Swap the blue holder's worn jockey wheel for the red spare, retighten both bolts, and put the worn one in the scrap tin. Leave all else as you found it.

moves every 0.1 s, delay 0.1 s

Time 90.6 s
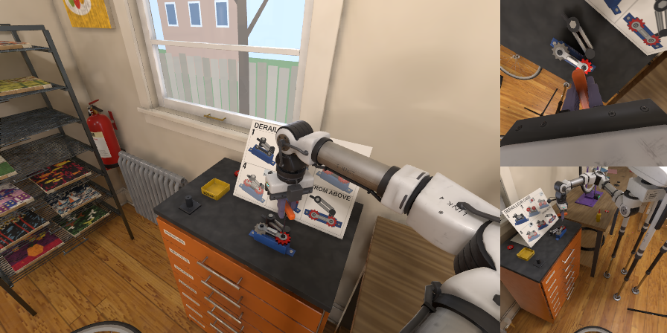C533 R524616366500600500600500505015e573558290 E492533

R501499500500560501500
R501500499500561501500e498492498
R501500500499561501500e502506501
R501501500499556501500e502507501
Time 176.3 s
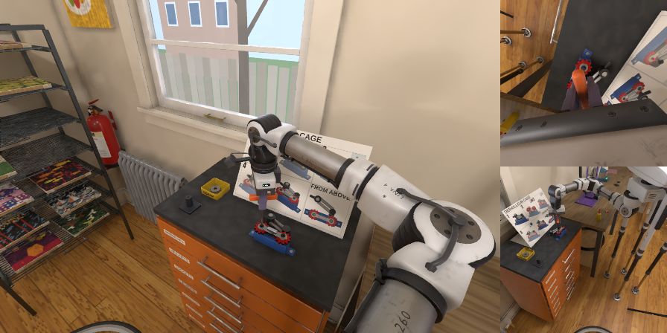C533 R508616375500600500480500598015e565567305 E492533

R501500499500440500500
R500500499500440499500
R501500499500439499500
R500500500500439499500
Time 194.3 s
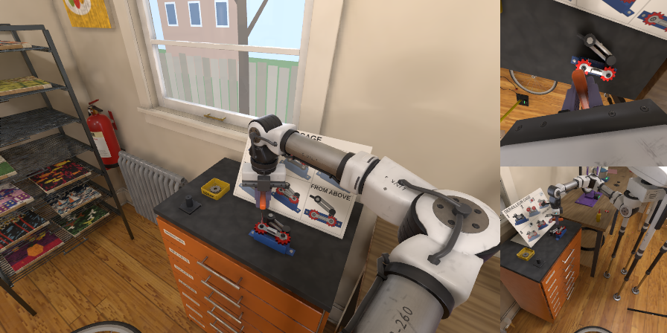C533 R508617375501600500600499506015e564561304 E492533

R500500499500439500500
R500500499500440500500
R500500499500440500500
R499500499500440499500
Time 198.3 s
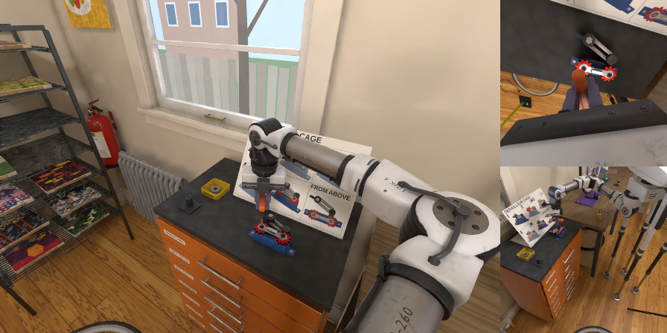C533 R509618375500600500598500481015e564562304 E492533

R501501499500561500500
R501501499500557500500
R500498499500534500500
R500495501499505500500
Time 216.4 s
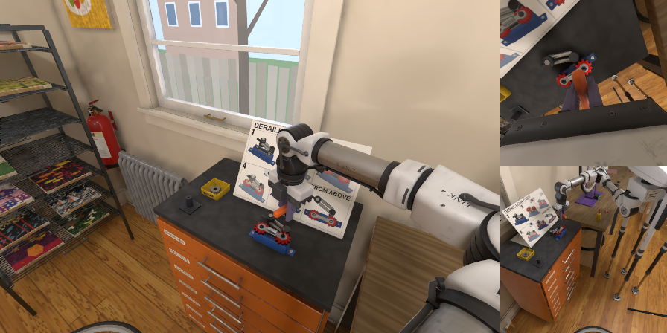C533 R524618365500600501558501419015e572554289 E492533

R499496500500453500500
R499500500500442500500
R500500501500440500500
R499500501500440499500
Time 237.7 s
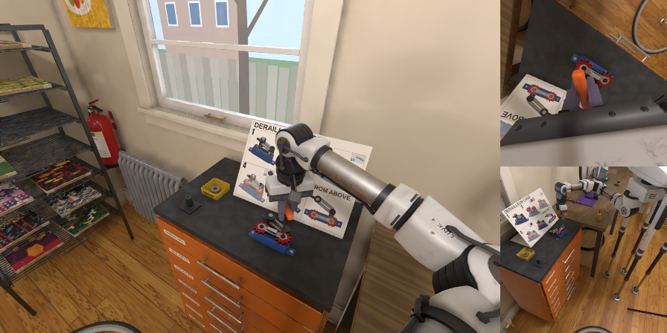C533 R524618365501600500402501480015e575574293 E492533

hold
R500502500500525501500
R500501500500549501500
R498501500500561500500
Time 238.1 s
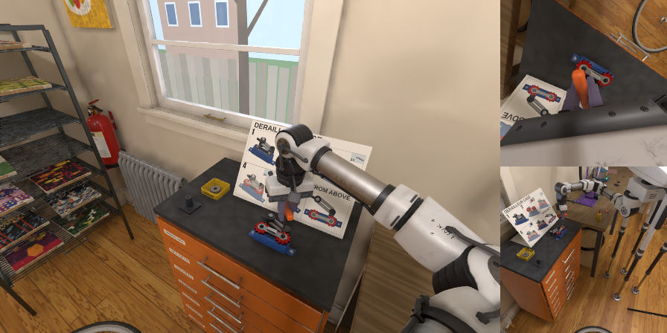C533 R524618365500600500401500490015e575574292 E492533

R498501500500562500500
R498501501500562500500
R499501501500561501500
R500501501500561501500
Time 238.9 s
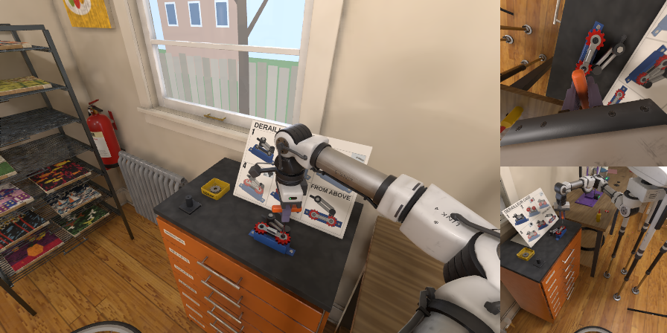C533 R523618365500600500506500600015e574566291 E492533

R500501501500562500500
R501501501500561500500
R501501501500561500500
R501501501500561500500
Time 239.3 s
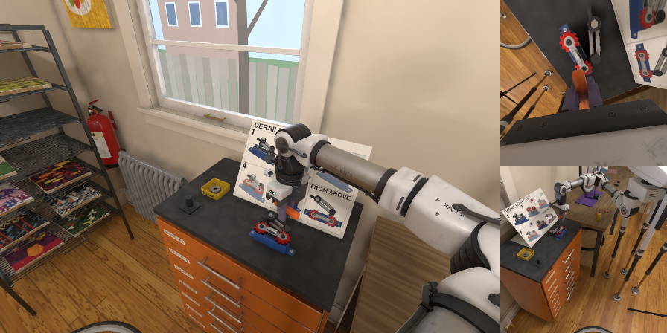C533 R523618366500600500580500560015e573560291 E492533

R501501501500561500500
R501502500500561500500e499493498
R501502499501562500500e502501498
R501502499501562500500
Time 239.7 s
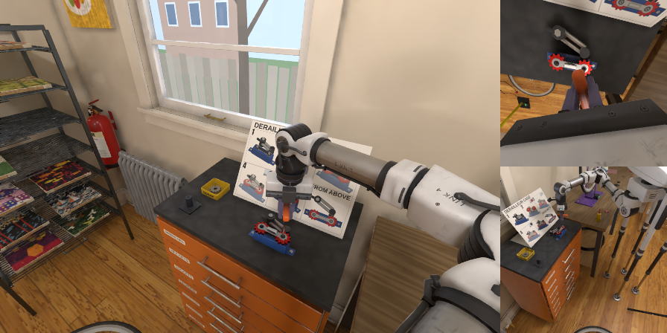C533 R524618366500600499597500477015e572555290 E492533

R501501499500557501500e502505499
R501498500499533501500e503509501
R500495501499504500500
R500495500500473500500
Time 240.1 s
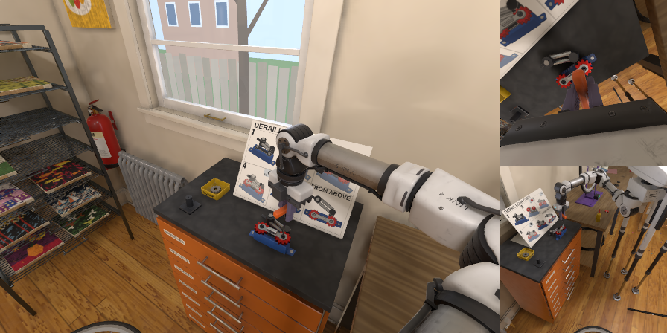C533 R524618365500600500558500418015e572557289 E492533

R499496500501452500500
R499499501500442500500
R498500501500440499500
R498500500500440499500e501507502
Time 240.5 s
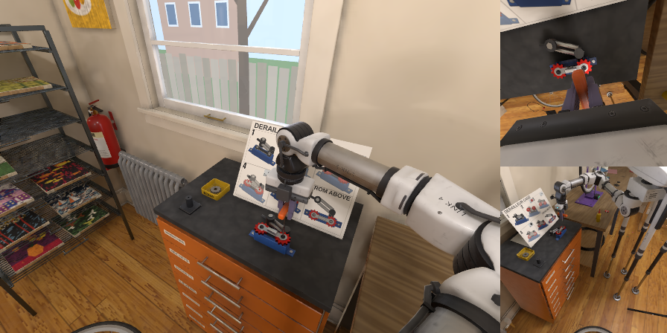C533 R524617366500600500592500461015e573561291 E492533

R499500499500440500500
R500500499500440500500
R500500500500440500500
R499500500500440500500
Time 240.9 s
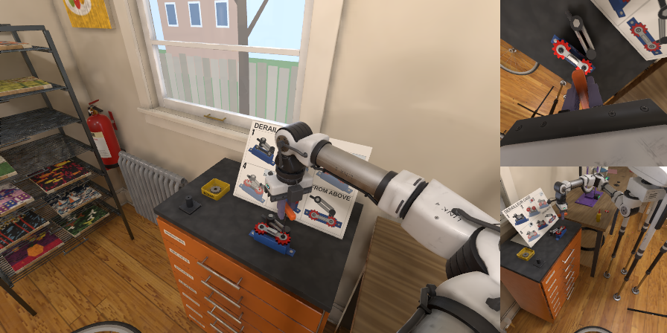C533 R523617366500600500590500544015e574565291 E492533

R498500499500440499500
R499500499500439499500
R500500498500439499500
R500500499499440500500
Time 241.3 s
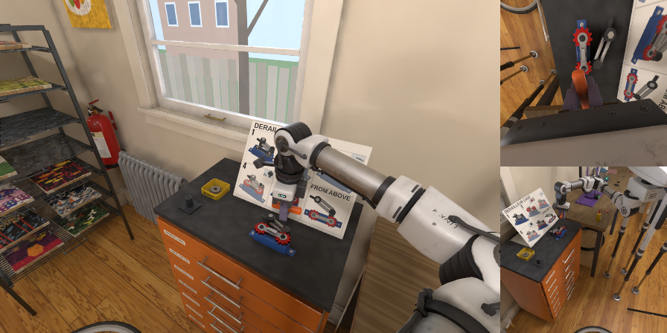C533 R523617365501600500515500599015e575570292 E492533

R500500499499440500500
R501500499500440500500
R501500499500440500500e501500498
R501500499500440499500e500494498
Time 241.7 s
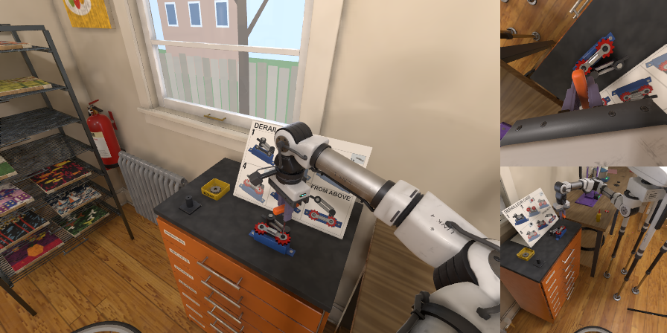C533 R523617365500600500436500577015e575573292 E492533

R501500499500439499500
R501500499500439500500
R502501500500444500500
R501504500500464500500
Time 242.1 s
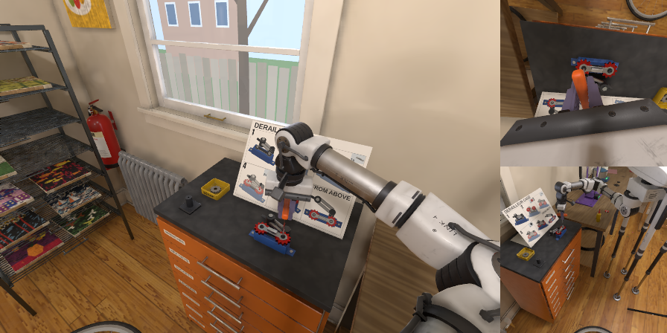C533 R524617365500600500400500502015e575574292 E492533

R500506500500485499500
hold
R499502500
hold
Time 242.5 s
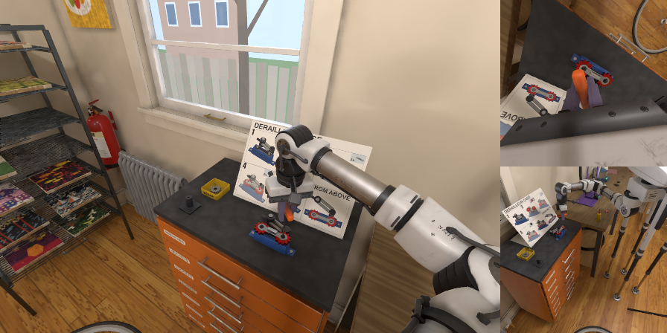C533 R524618365501600500402501479015e575575292 E492533

hold
R500501501499522501500
R500501500500544501500
R500501500500555501500
R499501501500556500500
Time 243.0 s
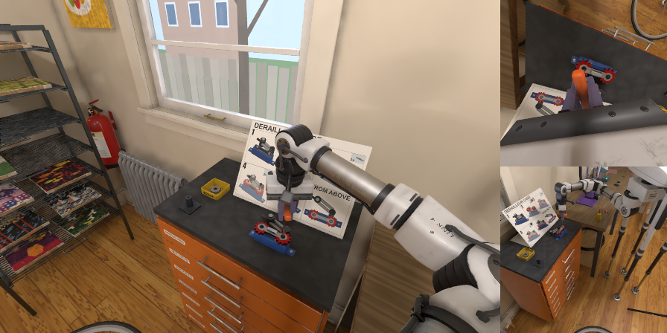C533 R524618365500600500400500508015e575573292 E492533

R499501501500556500500
R499501501500556500500
R499501500501556500500
R500501501500556500500
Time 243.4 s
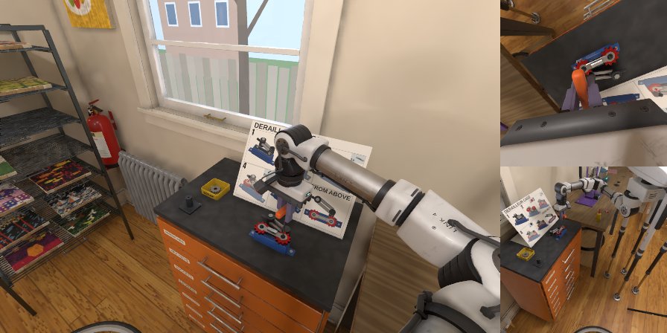C533 R523618365500600500436500577015e575570292 E492533

R500501501500556500500
R501501501500556501500
R500501501500556500500
R500501501500556500500
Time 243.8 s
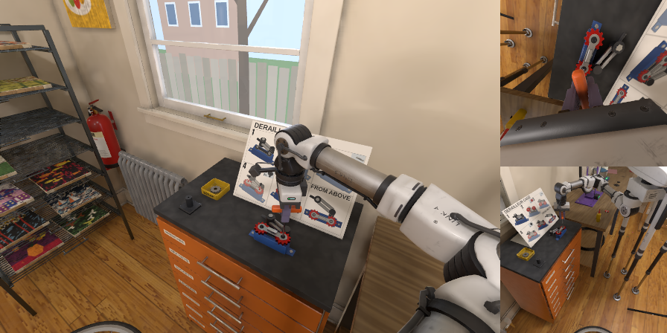C533 R523618365500600500510500599015e574566291 E492533

R501501501500555500500
R501501501500552500500
R501501501500535500500
hold
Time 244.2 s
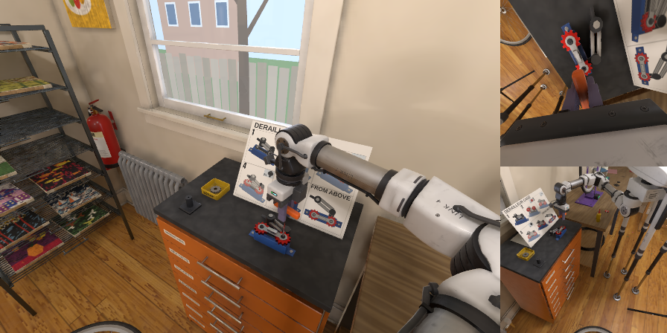C533 R523618366500600500576500565015e573561291 E492533

hold
hold
R501501500500510500500
R501501500500518500500
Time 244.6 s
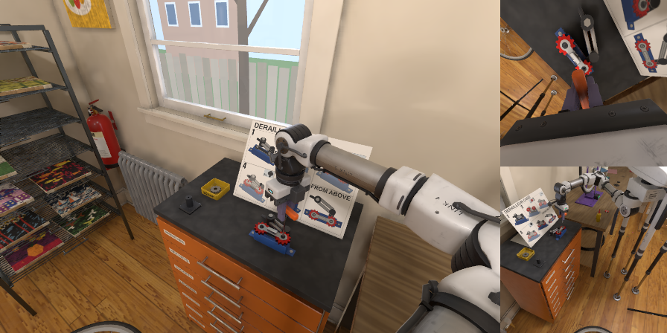C533 R523618366500600500583500555015e573560291 E492533

R501501500500515500500
hold
hold
R500501500500489500500
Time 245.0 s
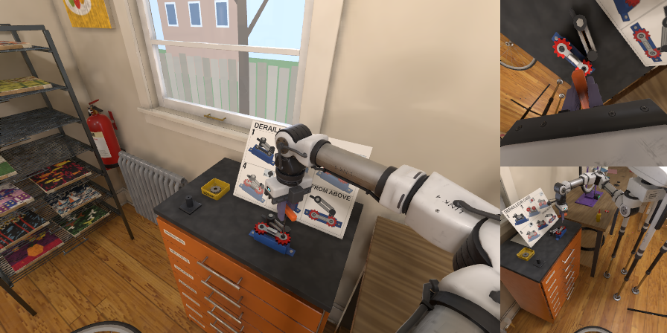C533 R523618366500600500591500542015e573559290 E492533

R500500500500478500500
R500496500500480500500
R500492500
R500492500
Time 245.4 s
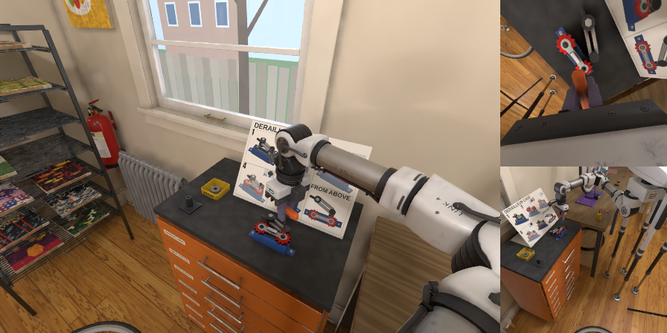C533 R523618366500600499581500559015e573560291 E492533

hold
hold
hold
R497494502500501500500
R491489505500503500500
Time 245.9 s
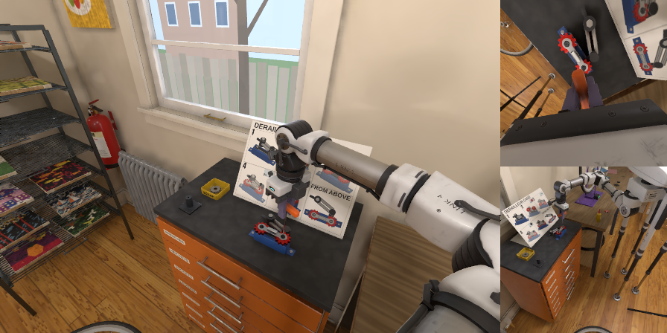C533 R523616366500600500580500560015e573560290 E492533

R478490512500509500500
R466496518500515500500
R456499525500520500500
R450499527501522500500
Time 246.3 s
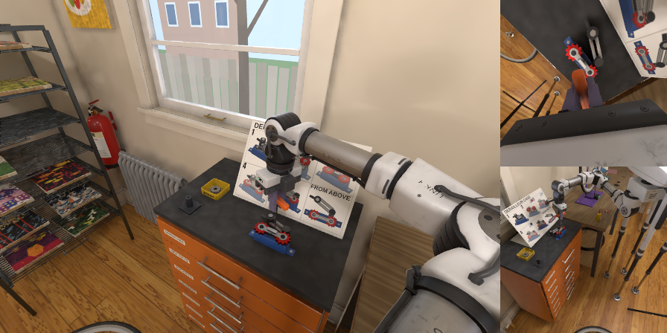C533 R515613370500600499586500550015e568557297 E492533

R448499528501523500500
R448499528501523500500
R448499529500524500500
R449500529500524501500
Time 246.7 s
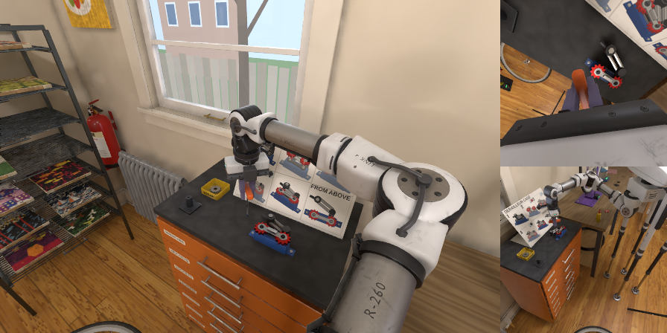C533 R495612382500600500598500520015e552555313 E492533

R449500529501523501500
R448500529501523500500
R448499529500523500500
R448499529500523500500
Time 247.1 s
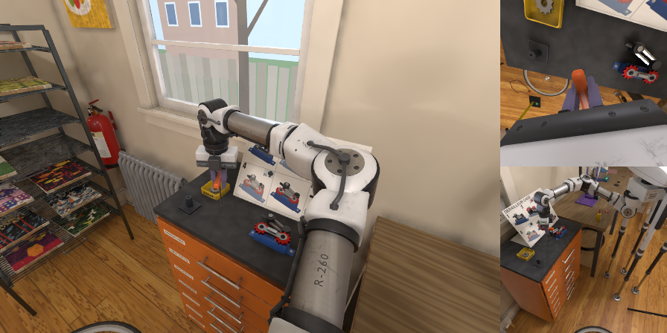C533 R474612393500600499599500487015e532555325 E492533

R451500527501523500500
R455500525501522500500
R462501521501519500500
R471503517501515500500
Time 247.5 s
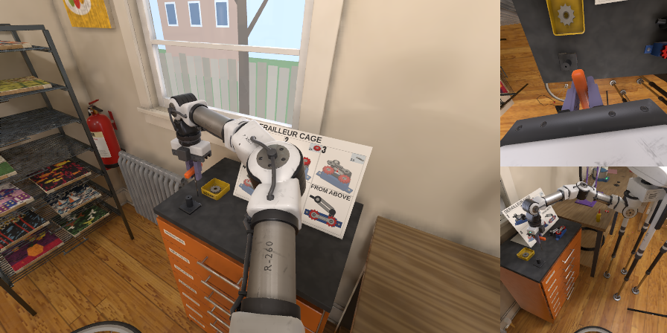C533 R453612404500600499590500456015e508558333 E492533

R481505512501509500500
R490505507
hold
R500501501
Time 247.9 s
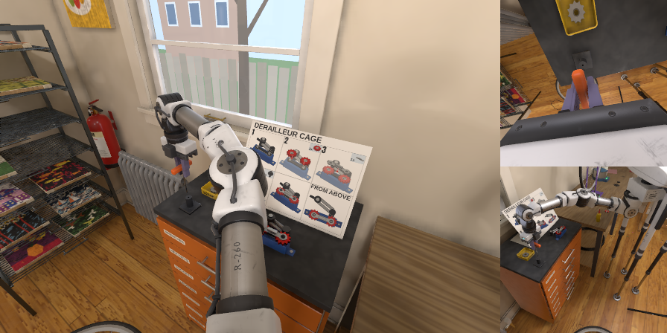C533 R444614410500600500582500443015e494562335 E492533

R500500500
hold
hold
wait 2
R501506501
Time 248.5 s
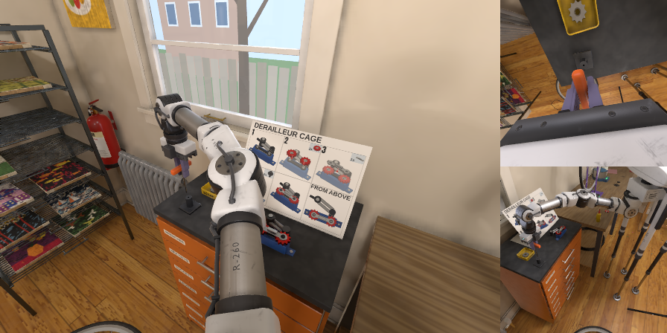C533 R444614410500600500582500443015e494562335 E492533

R501513502
R501515502
R501512501
R501509500
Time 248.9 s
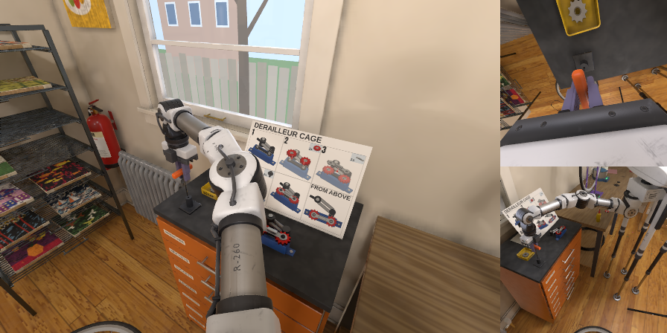C533 R444618410500600500583500444015e494564335 E492533

R501507500
R500505500
hold
hold
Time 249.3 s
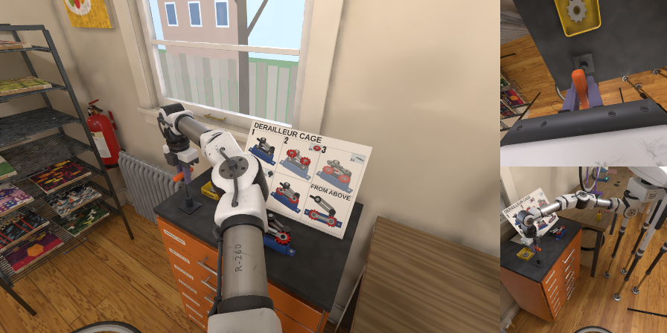C533 R444621410500600500582500443015e495565336 E492533

hold
R500506500
R500513500
R500517500
R500516500
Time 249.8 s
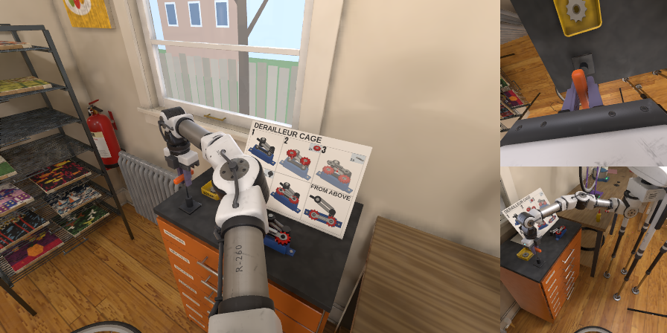C533 R444624410500600500583500444015e496567336 E492533

R500513500
R500509500500500500521
hold
hold
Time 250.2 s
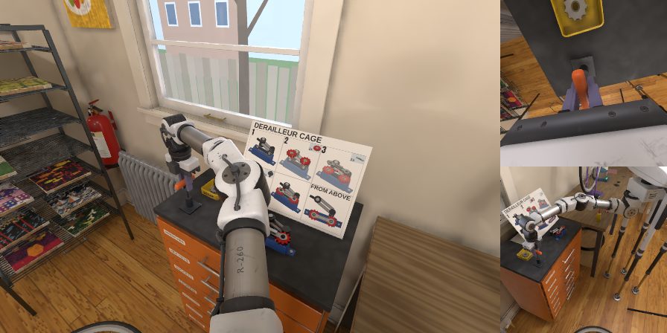C533 R445629410500600500583500444018e496569336 E492533

hold
hold
hold
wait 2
R500490500500500500504
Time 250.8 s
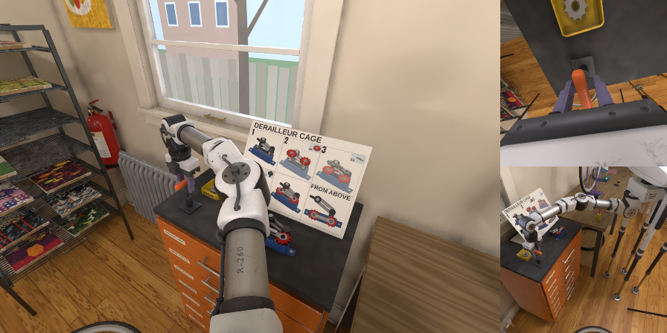C533 R444629410500600500583500444036e496569336 E492533

R500479500
R500469499
R501468496500500501534
R505473486
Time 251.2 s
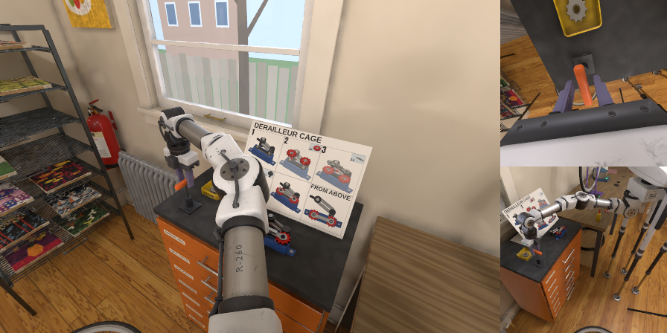C533 R444622410500600500583500444036e495566336 E492533

R510479474
R513482463
R514483459
R512485462
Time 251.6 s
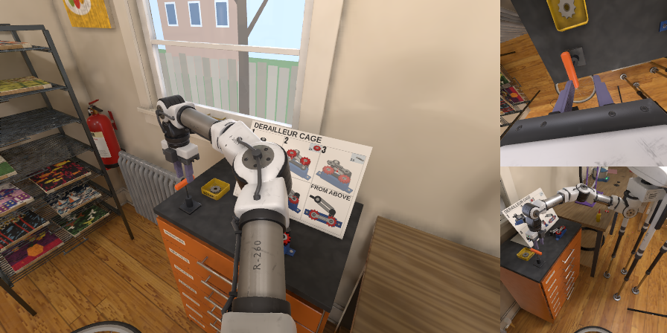C533 R448611399499600501583501444043e512555331 E492533

R510489469e527491491
R506493479e519500495
R504496488e511505499
R502498494
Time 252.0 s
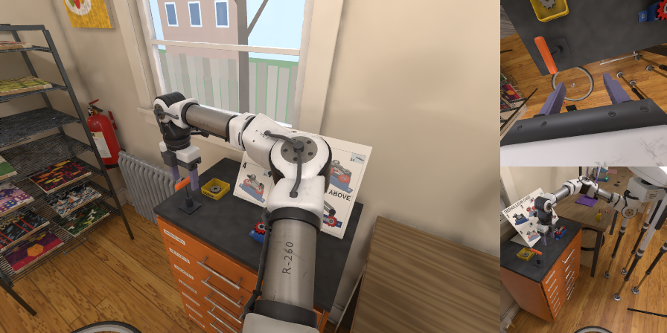C533 R452607388499600501582501443070e520552329 E492533

hold
hold
hold
hold
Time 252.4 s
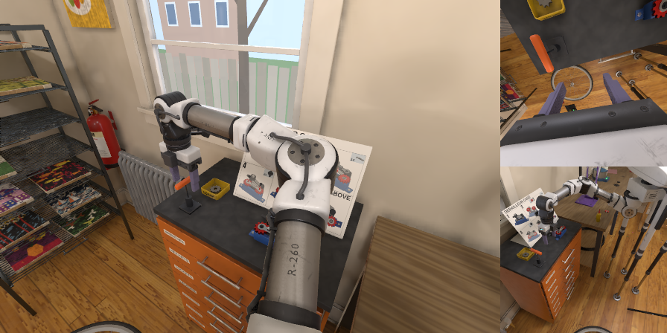C533 R452607387499600500582501443070e522553329 E492533

hold
hold
hold
hold
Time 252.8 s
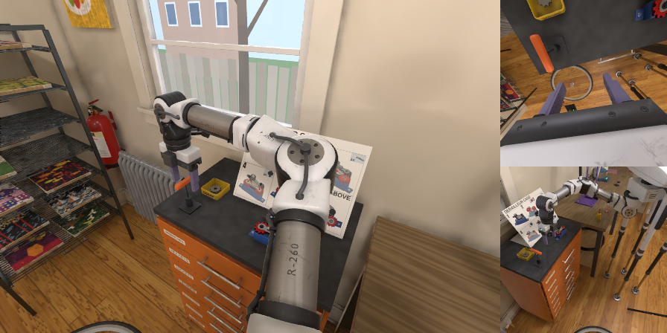C533 R452607387499600500582500443070e522553329 E492533

hold
hold
hold
hold
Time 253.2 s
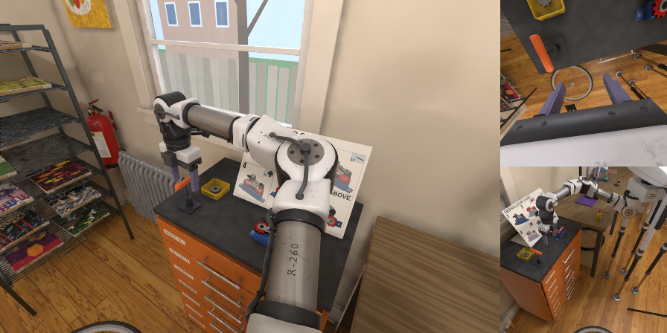C533 R452607387499600500582500443070e522553329 E492533

done
